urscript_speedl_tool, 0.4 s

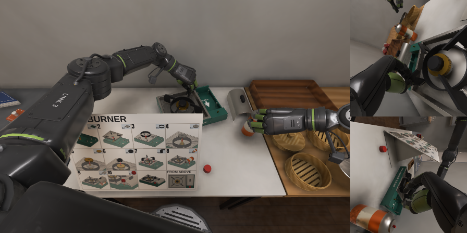R 279 436 303, -19 71 68, -96 -1 -26, 16, tips 15 31 125, 24 62 126, 6 62 125, -10 40 66, -21 39 60. L 66 507 546, 27 93 25, -88 13 46, 0, tips 15 -42 124, 23 -53 125, 6 -54 125, -10 -43 55, -22 -42 51. Base. Head 15 53. Camera 612, 0 80 60, 100 0 0

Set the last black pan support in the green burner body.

speedl(in_tool([0.000, 0.000, 0.000, 0.00, 0.00, 0.00]), a=5) # right
rq_move(211) # right
set_thumb([0.000, 0.000, 0.000]) # right
set_index([0.000, 0.000, 0.000]) # right
set_middle([0.000, 0.000, 0.000]) # right
set_ring([0.000, 0.000, 0.000]) # right
set_little([0.000, 0.000, 0.000]) # right
speedl(in_tool([0.010, 0.003, 0.028, -0.04, -0.01, -0.11]), a=5) # left
rq_move(255) # left
set_thumb([0.000, 0.000, 0.000]) # left
set_index([0.000, 0.000, 0.000]) # left
set_middle([0.000, 0.000, 0.000]) # left
set_ring([0.000, 0.000, 0.000]) # left
set_little([0.000, 0.000, 0.000]) # left
set_base([0.000, 0.000, 0.000])
set_head([0.00, 0.00])
